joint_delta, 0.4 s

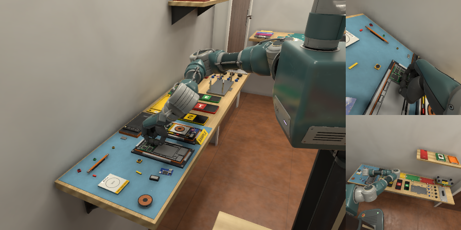R joints 69 45 -88 127 35 -99 103, 463 -110 820, 0 -1 -100, 92 -40 0, 0, tips 18 38 107, 19 52 108, 6 44 74, -10 40 66, -22 39 60. Torso joints 619. Base. Camera 332 595 1325, 8 -87 -48, -100 -9 0

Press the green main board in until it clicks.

R486498492494482509505500t501512493i502489492m500500498r500500498l501501498 B500500500
